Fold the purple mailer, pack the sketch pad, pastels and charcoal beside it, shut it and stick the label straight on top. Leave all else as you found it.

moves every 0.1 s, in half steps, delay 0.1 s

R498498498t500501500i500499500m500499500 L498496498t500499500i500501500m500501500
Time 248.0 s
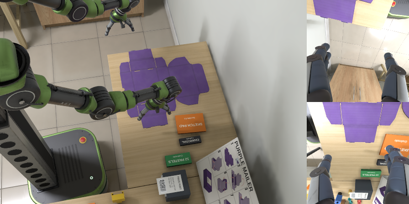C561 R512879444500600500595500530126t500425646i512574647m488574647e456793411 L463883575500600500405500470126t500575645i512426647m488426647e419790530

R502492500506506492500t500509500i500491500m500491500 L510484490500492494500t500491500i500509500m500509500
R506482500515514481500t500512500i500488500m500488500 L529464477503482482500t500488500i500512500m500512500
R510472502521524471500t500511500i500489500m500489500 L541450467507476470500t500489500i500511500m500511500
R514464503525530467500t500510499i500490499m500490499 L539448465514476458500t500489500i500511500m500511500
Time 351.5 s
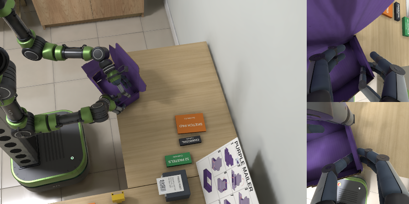C561 R468902467551581529542506409005t500486644i512506646m488510646e364858417 L477890483556580480511469406060t500539645i512462647m488462647e359857524

R480500499500530500500 L469482521
R482498499500530500500 L469480519
R480500499500530500500 L467482519
R480496499500530498500 L467480519
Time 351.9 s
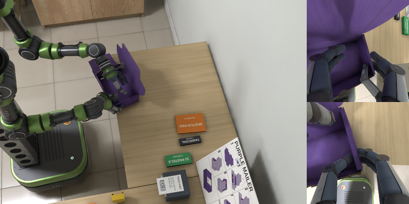C561 R466902467555581521528505404005t500486644i512506646m488510646e357858415 L473887486556580480511469406060t500539645i512462647m488462647e355858525

R478498499502530498500 L469482519
R480498499502530498500 L469482519
R480498499502528500500 L471482519
R486498499500520500500 L478486513
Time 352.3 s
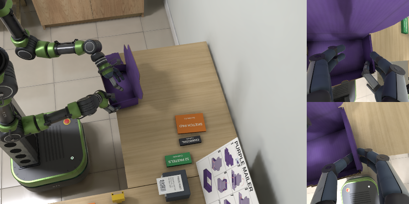C561 R463902466558581511510506401005t500486644i512506646m488510646e352857412 L468884490556580480511469406060t500539645i512462647m488462647e350858525

R492498500500512500500
R496498500
hold
hold
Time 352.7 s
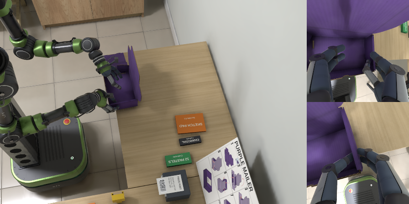C561 R462902466558581506503506400005t500486644i512506646m488510646e351856410 L466883491556580480511469406060t500539645i512462647m488462647e348858526

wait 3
L498498500
hold
hold
Rt500507497i500495498m500494498 L487496530502498496500t500495500i500505500m500505500
Rt500499500i500499500m500499500 L476492559504498490500
Rt500498500i500501500m500501500 L465492585506496488500t500495500i500505500m500505500
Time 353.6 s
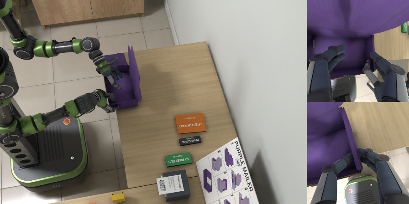C561 R462902466558581506503506400005t500486644i512506646m488510646e350856410 L466882492556580480511469406059t500538645i512463647m488462647e347858526

Rt500498500i500503500m500503500 L461492593507496486500t500495500i500505500m500505500
Rt500497500i500504500m500504500 L459494595507494486500t500495500i500506500m500505500
R498496500t500492500i500513500m500510500 L457498592509494484500t500495500i500506500m500505500
R498476500t500483500i500521500m500517500 L455504588511492484500t500495500i500506500m500505500
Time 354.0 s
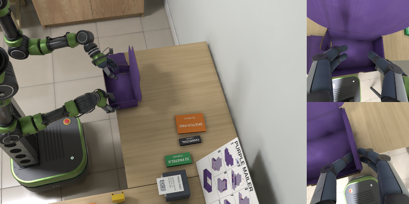C561 R461902466558581506503506400011t500483645i512509646m488513646e350856410 L460881506562577484511471405046t500532645i512469647m488468647e339858526

R496452498t500477500i500527500m500523500 L451512584513488484500t500495500i500506500m500505500
R494430500t500473500i500529500m500527500 L445524578513484484500t500495500i500506500m500505500
R492424504t500472501i500530500m500528500 L439536572515480485500t500495500i500506500m500505500
R493432522498496500500t500475501i500529500m500529500 L434548564517478485500t500495500i500506500m500505500
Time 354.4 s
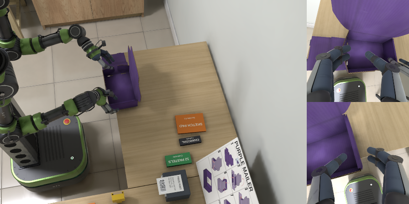C561 R461896466558581506503506400057t500460645i512534647m488535647e350856410 L453883520569572491514475404034t500526645i512476647m488474647e328857522

R497448540498494500500t500480501i500523500m500523500 L434554556519476483500t500495500i500506500m500505500
R498466558496490500500t500488499i500515499m500515499 L432560550519474483500t500495500i500506500m500505500
R499482570496488500500t500494499 L434564548519472485500t500496500i500506499m500505500
R501492576496486498500 L434568544519474485500t500496500i500506499m500505500
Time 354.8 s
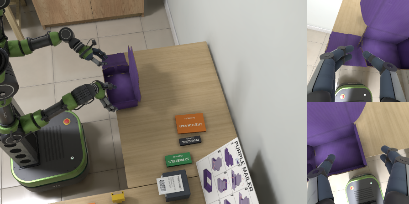C561 R461887471558581507506505400114t500433646i512565647m488565647e354857410 L443891530576565507524482404022t500520645i512483647m488480647e315854517

R501496578498486500500 L441568540516476487500t500496500i500506500m500505500
R501496578498486500500i500501500m500501500 L451568532514480489500t500496500m500505500
R499498578498486500500 L465566523510484492500t500496500i500505500m500505500
R499500578496486500500 L478566513t500496500i500506500m500505500
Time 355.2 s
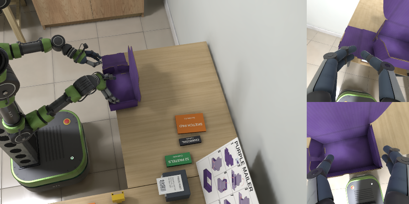C561 R461886484558581510513503401119t500431645i512567646m488567646e361858413 L434902537579558523535488407011t500515645i512489647m488485647e305849512

R499500578498488500500 L486566505504494498500t500496500i500506500m500505500
R499504574498490500500 L492566500t500495500m500505500
R499508570498492500500 L496566498t500495500m500505500
R498514564498494500500 L498564496t500495500m500505500
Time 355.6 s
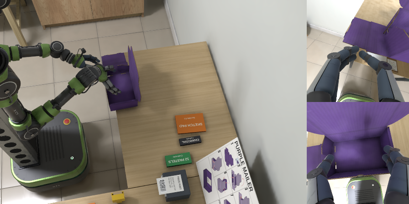C561 R461886496557581512520501402120t500431645i512568646m488568646e368859417 L431912539579555528539491408000t500510645i512495647m488491647e305849512

R498518558500494500500 L498560496t500497499i500503499m500503499
R496520552 L498544496t500488494i500511495m500510495
R496522548 Lt500478486i500519489m500518490
R494524546 Lt500476484i500520488m500520489
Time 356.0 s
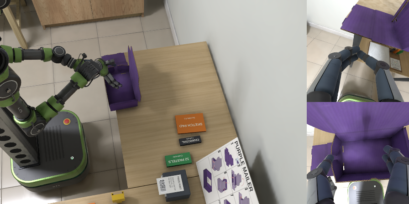C561 R461889506557581513523500403120t500431645i512568646m488568646e373858422 L431922538579555528539491409000t500505645i512497646m488496646e309851514

R496526546 Lt500484490i500514492m500513493
R496526546 Lt500491496i500508496m500507497
R496524544 Lt500498499i500503499m500502499
R497518532 Lt500504502i500498501m500497501
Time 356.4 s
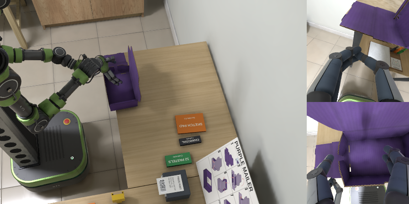C561 R461893514557581514523500403120t500431645i512568646m488568646e376858425 L430923538578555528539491409000t500502642i512499645m488498645e309851514

hold
Li500499500
Li500499500
hold
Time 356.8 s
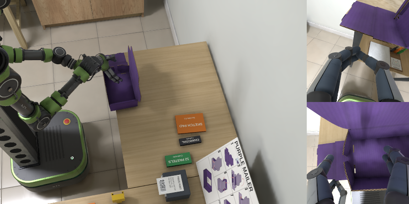C561 R460896518557581514523500403120t500431645i512568646m488568646e377858427 L431923538578555528539491409000t500504644i512497646m488496645e309851514

hold
Lt500502500
hold
R498498498 L500500498
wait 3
R506524498 L514500495496516498500
R512548498498502498500 L530500491494532496500m500501500
R516564499 L538500491492544496500
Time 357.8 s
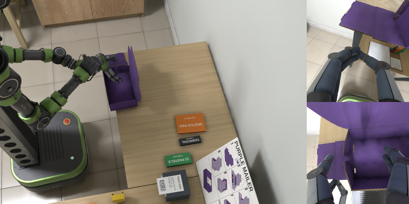C561 R460896518557581514523500403120t500431645i512568646m488568646e377858427 L431923538579555527538490408000t500506643i512497646m488496645e310852514

R514564499 L536500493492548496500
R508554496 L526500495488552496500t500500501
R502544494 L518498497482556493500
L514496499476560493500
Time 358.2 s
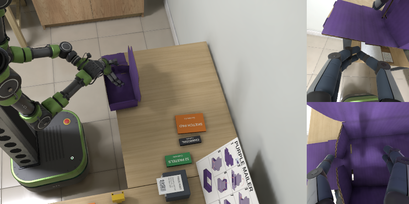C561 R463906518558581513522499403120t500431645i512568646m488568646e378858428 L437924536584554504514485402000t500506643i512497646m488496646e322855513

R498512496 L510494500474558493500i500501500
L508496500480542495500
R498510496 L504496500
L500498498496510500500t500499500
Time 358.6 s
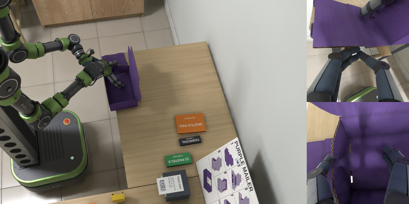C561 R463908518558580512522498403120t500431645i512568646m488569646e379858428 L439923536583549471483473405000t500505644i512497646m488496646e337858521

hold
Rm500498501
hold
Rt500515501
